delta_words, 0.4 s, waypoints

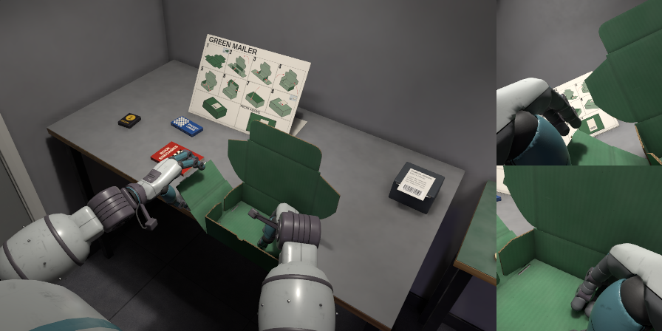R 64 870 706, -39 91 16, 43 3 90, 28, tips 22 34 153, 30 81 154, 5 84 155. L -147 795 829, 48 73 49, -33 66 -67, 92, tips 20 -1 153, 30 -113 155, 5 -113 155. Base. Camera 900, 1 66 75, 100 -2 0

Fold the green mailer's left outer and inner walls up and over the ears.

R left 1 down 11 near 1 tipnear 1 tipleft 1 open 6t500499500m499513504 L right 31 up 26 near 15 tipnear 8 ccw 1 tipright 9 close 5t501495500i500500500m500500500 B500500500
